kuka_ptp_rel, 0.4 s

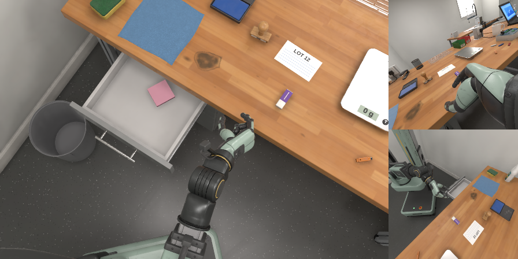R joints -59 109 7 7 -16 -49 84, 369 505 363, 2 81 -58, 100 -4 -2, 26, tips 15 19 125, 15 75 125, 6 44 75, -10 40 66. Torso joints 320. Camera 207 233 1491, 4 23 -97, 98 -21 -1

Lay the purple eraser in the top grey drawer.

PTP_REL {A1 -2.64, A2 -2.37, A3 12.0, A4 12.0, A5 -17.51, A6 -7.55, A7 19.95}
GRIP(25.5)
SET_ring({ring_x 0.0, ring_y 0.0, ring_z 1.1})
